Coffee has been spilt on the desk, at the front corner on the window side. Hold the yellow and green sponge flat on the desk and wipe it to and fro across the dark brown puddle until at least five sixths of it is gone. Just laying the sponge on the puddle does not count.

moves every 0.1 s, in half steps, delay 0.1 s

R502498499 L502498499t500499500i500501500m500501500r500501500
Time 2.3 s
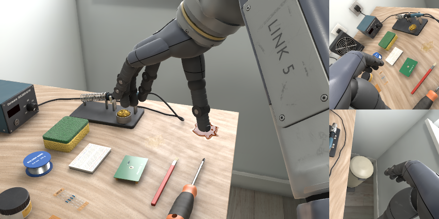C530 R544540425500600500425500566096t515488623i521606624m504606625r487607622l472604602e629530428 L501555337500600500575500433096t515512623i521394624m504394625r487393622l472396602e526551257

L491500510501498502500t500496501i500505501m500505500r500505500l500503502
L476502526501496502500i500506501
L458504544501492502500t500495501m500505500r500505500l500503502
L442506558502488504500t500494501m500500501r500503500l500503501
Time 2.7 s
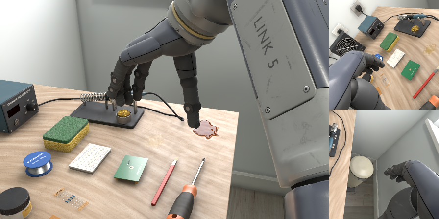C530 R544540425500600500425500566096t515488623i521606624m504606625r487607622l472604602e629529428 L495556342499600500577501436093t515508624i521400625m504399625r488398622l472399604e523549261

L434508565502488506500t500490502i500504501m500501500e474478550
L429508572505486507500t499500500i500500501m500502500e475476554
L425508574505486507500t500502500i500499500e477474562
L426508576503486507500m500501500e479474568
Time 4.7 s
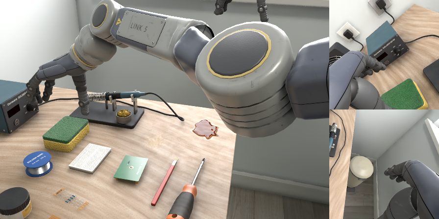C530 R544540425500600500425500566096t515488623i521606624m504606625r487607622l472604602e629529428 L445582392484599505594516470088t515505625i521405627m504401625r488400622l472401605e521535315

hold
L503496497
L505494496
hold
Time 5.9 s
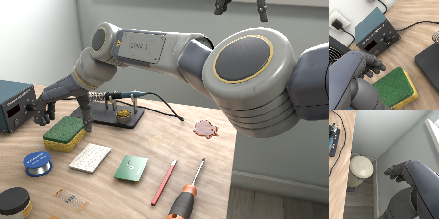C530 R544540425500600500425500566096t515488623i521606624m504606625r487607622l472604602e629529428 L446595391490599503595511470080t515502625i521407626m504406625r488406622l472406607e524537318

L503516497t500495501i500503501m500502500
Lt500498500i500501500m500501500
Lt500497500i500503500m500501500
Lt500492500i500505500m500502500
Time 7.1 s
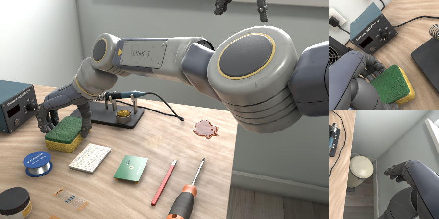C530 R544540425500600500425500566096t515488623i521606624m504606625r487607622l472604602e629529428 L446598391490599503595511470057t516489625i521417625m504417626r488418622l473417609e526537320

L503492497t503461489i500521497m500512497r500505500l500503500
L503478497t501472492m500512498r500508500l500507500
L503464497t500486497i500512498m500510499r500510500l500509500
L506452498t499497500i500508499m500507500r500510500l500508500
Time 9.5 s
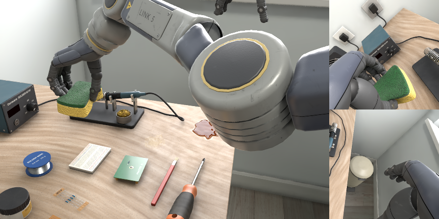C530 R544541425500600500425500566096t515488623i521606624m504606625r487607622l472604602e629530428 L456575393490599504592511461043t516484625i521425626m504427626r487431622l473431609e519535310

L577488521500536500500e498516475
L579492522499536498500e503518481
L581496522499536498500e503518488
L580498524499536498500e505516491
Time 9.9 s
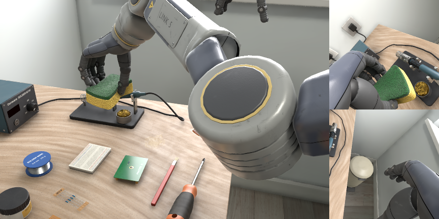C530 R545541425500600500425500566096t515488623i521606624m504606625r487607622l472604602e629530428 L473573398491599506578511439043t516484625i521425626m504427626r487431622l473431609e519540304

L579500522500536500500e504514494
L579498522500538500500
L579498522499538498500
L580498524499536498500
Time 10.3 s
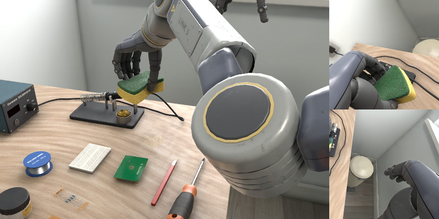C530 R545541425500600500425500566096t515488623i521606624m504606625r487607622l472604602e629530428 L490573404493599508558510419043t516484625i521425626m504427626r487431622l473431609e520543302

L582498523500536500500
L581498522500536500500
L579498522499536498500e504498514
L580498524499536498500e505494517
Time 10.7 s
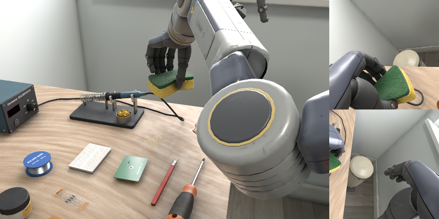C530 R545541425500600500425500566096t515488623i521606624m504606625r487607622l472604602e629530428 L508573409496600509534510406043t516484625i521425626m504427626r487431622l473431609e521545304

L579500522500536500500e507498521
L579504522500536500500e510502522
L577514521500536500500e512504523
L570526520500536500500
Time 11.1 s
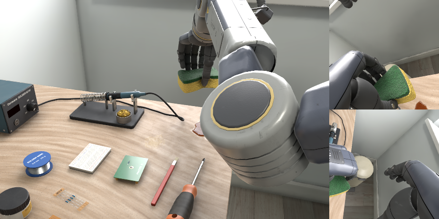C530 R545541425500600500425500566096t515488623i521606624m504606625r487607622l472604602e629530428 L525574415499600509507509401043t516484625i521425626m504427626r487431622l473431609e523545308

L556548515499536498500
L542564512501536497500
L525570507502534499500
L510568502500528500500
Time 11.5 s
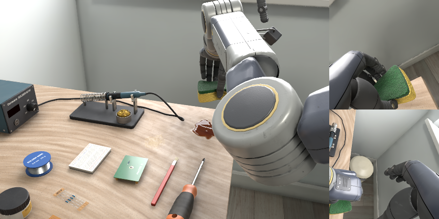C530 R545541425500600500425500566096t515488623i521606624m504606625r487607622l472604602e629530428 L537588418502600509476509403043t516484625i521425626m504427626r487431622l473431609e528550312

L504560498500516500500
L501548497500506500500
L501532497
L501518497
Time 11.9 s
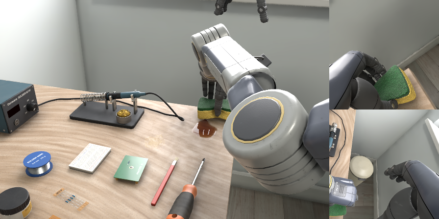C530 R545541425500600500425500566096t515488623i521606624m504606625r487607622l472604602e629530428 L537598419503600508469509405043t516484625i521425626m504427626r487431622l473431609e531552313

hold
hold
hold
L492504477e492504482
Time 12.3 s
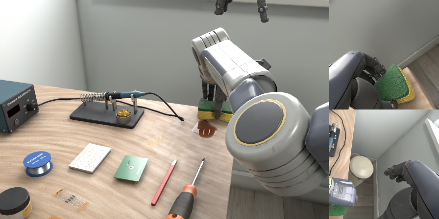C530 R545540425500600500425500566096t515488623i521606624m504606625r487607622l472604602e629530428 L537599419503600509469509405043t516484625i521425626m504427626r487430622l473431609e531553313

L485504456e487510460
L479506435r500502499e489520444
L477506423l500501500e491524434
L475506417r501502499
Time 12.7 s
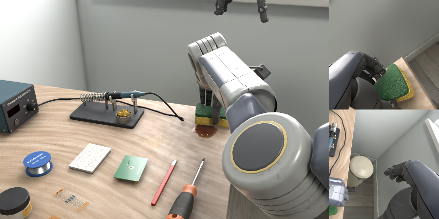C530 R545541425500600500425500566096t515488623i521606624m504606625r487607622l472604602e629530428 L534599409503600509469510405042t516483625i521425626m504427626r487430622l473431609e529556306

L474506420r501501500
L479506431
L484506448r500501500
L497504488
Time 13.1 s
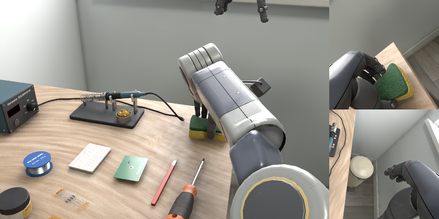C530 R545540425500600500425500566096t515488623i521606624m504606625r487607622l472604602e629530428 L529600395503599510469510405042t516483625i521425626m504427626r488428622l473431609e529561291

L511504530
L522504562
L527502578e497472573
L527502573e501472569
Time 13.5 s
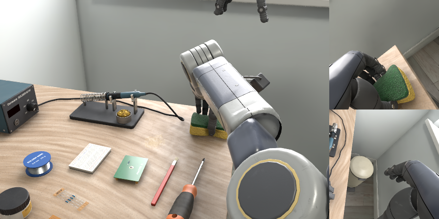C530 R544540425500600500425500566096t515488623i521606624m504606625r487607622l472604602e628530428 L532600402503600508469509405043t516485625i521427626m504427626r487429622l473432609e529560296

L521502554e505480552
L507502510
L491502465
R500498496 L480502433
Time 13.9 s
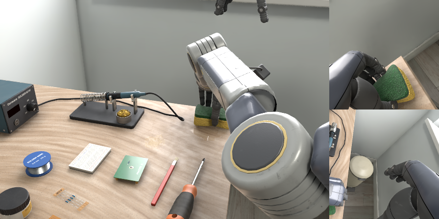C530 R545541425500600500425500567096t515488623i521606624m504606625r487607622l472604602e629530428 L534600410503600509469509405043t516484625i521426626m504427626r487428622l473431609e529555306

L475504417
L475504422r500501499
L483504440
L497504484e496498491
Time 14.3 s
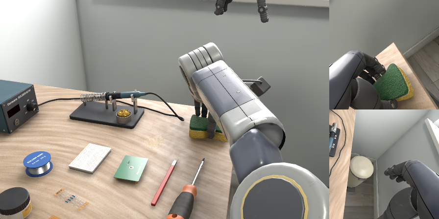C530 R545540425500600500425500566096t515488623i521606624m504606625r487607622l472604602e629530428 L529600395503600510469510405042t516483625i521425626m504427626r487427622l473431609e530561292

L511504530r500501500e492484532
L521504563r501500500e496478561
L527502578e499476574
L527502573e504478570
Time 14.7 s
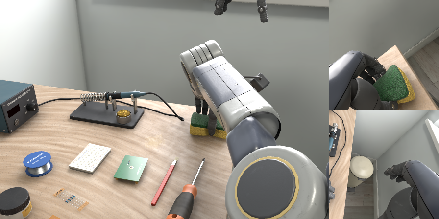C530 R544540424500600500425500566096t515488623i521606624m504606625r487607622l472604602e628530428 L531600402503600509469509405043t516485625i521426626m504427626r488427622l473431609e529559296

L523502558e509482555
L514502533r499500500
hold
L503502501
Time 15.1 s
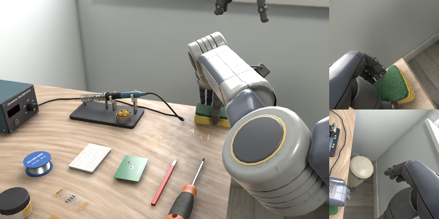C530 R545540425500600500425500567096t515488623i521606624m504606625r487607622l472604602e629530428 L535600413503600508469509405043t516485625i521426626m504427626r488426622l473431609e530555307

hold
L504498498
L504478498
L502456499500498500500
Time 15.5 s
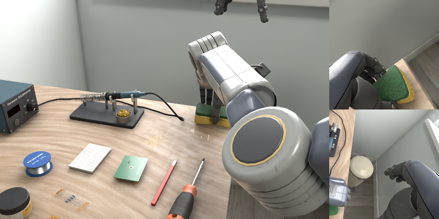C530 R545541425500600500425500566096t515488623i521606624m504606625r487607622l472604602e629530428 L535599413503600508469509405043t516485625i521426626m504427626r487426622l473431609e530555308

L497430499500486500500
L491416495501472502500
L476414491503466501500e476470489
L457422486502464499500
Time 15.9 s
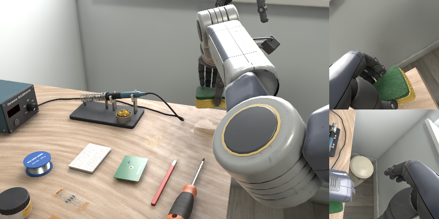C530 R545540425500600500425500566096t515488623i521606624m504606625r487607622l472604602e629530428 L534584413501600509482509402043t516485625i521426626m504427626r487425622l473432609e527551307

L436446482500462500500
L421468479500462500500
L414484476500464500500
L411494475500464500500
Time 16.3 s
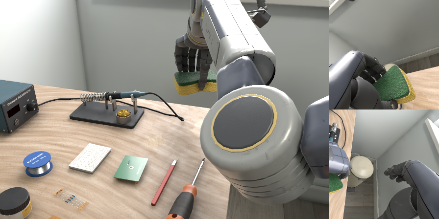C530 R545541425500600500425500566096t515488623i521606624m504606625r487607622l472604602e629530428 L518574409499600510511510401043t516485625i521426626m504427626r487425622l473432609e522547303

L411498475500464500500e489492485
L411500475500462500500e489488490
L411500475501462502500
L412498477501464502500
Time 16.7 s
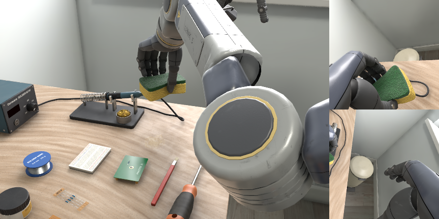C530 R544540425500600500425500566096t515488623i521606624m504606625r487607622l472604602e629530428 L498574403497600509538510408043t516484625i521426626m504427626r487425622l473432609e520545300

L412498477501464502500
L412498477501464502500
L412498477500464500500
L412498477500462500500e492472517
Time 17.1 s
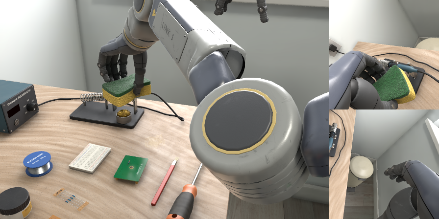C530 R544541425500600500425500566096t515488623i521606624m504606625r487607622l472604602e629530428 L478573399494599508562510422043t516484625i521426626m504427626r487425622l473432609e519543300

L412500477501462502500
L412504477501464502500
L417518479501464502500
L426536480501464502500
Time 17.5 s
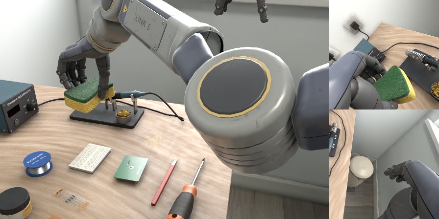C530 R544541425500600500425500566096t515488623i521606624m504606625r487607622l472604602e629530428 L458575394492599506581510443043t516484625i521426626m504427626r487425622l473432609e518538304

L444558485501464502500
L464574492501464502500
L485576496501474502500
L499568498499486503500
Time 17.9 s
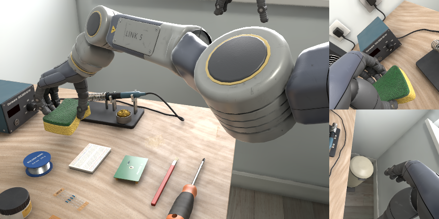C530 R544541425500600500425500566096t515488623i521606624m504606625r487607622l472604602e629530428 L446588391490599504594511466043t516484625i521426626m504427626r487425622l473432609e521535314

L504550498498494501500
L504532498500498500500
L503514497
L505504496
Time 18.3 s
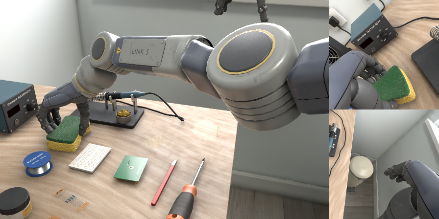C530 R545540425500600500425500566096t515488623i521606624m504606625r487607622l472604602e629530428 L446598391490599504595511470043t516484625i521426626m504427626r487425622l473432609e525536320

hold
hold
hold
hold
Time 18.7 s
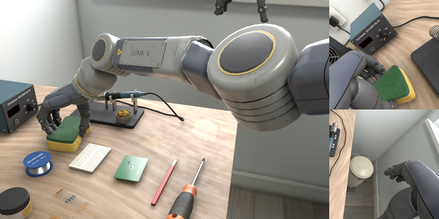C530 R545541425500600500425500566096t515488623i521606624m504606625r487607622l472604602e629530428 L446598391490599504595511470043t516484625i521426626m504427626r487425622l473432609e526536320

Lt499494500i500501500m500500499r500499500l500498501
Lt499503500i500493500m500492500r500492500l499490501
Lt499512500i500485500m500484500r500484500l500481500
Lt499514500i500484500m500483500r501484500l499479498
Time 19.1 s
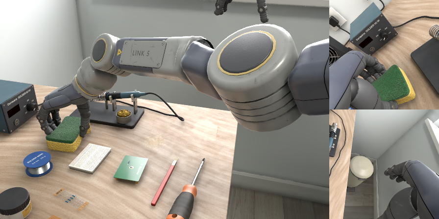C530 R545541425500600500425500566096t515488623i521606624m504606625r487607622l472604602e629530428 L446598391490599504595511470051t515487625i521421626m504421626r487420622l472426610e526536320

Lt500512499i500487499m500486499r501488500l501486498
Lt500506499i500494499m500494499r500495500
Li500499500l501498499
Ll500497499
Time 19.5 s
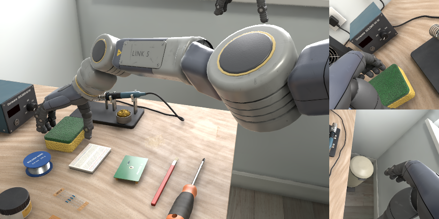C530 R544541425500600500425500566096t515488623i521606624m504606625r487607622l472604602e629530428 L446599391490599504595511470079t515500624i521406625m504406625r488406622l473408608e526537320

L503488497t500499500m500501500
L503474497l500498500
L503458497
L504442498
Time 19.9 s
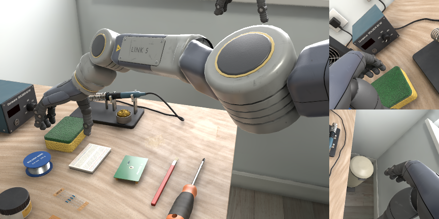C530 R544541425500600500425500566096t515488623i521606624m504606625r487607622l472604602e629530428 L446595391490599504595511470078t515500624i521407626m504407625r487406622l473406607e525536319

L504430498
L505424496e483474486
L503428497e485470491
L504440498
